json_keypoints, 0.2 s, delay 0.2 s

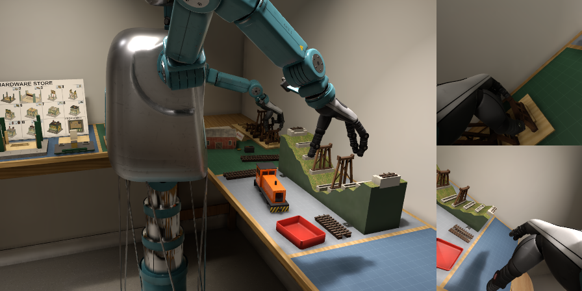R 372 -428 307, 0 0 -100, 100 0 0, 96, tips 15 -12 123, 21 106 124, 4 106 125. L 579 483 91, 0 0 -100, -99 -14 0, 37, tips 15 -10 124, 15 -80 125, 6 -43 71. Base. Camera -95 -1207 608, 22 92 -32, 97 -23 2
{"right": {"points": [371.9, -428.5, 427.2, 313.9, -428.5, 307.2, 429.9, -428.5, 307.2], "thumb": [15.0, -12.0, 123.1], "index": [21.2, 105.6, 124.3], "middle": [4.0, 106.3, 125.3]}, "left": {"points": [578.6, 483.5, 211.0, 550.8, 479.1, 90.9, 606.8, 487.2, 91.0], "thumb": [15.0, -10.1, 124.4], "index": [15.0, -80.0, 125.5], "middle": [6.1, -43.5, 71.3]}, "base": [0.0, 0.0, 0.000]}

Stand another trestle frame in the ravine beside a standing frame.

{"right": {"points": [371.7, -428.6, 427.3, 313.8, -428.6, 307.3, 429.8, -428.5, 307.3]}, "left": {"points": [569.5, 460.8, 280.4, 548.9, 457.5, 160.3, 590.6, 463.5, 160.4], "thumb": [16.0, -24.7, 123.4], "index": [16.2, -66.2, 123.6], "middle": [6.1, -43.5, 66.4]}, "base": [0.0, 0.2, 0.000]}
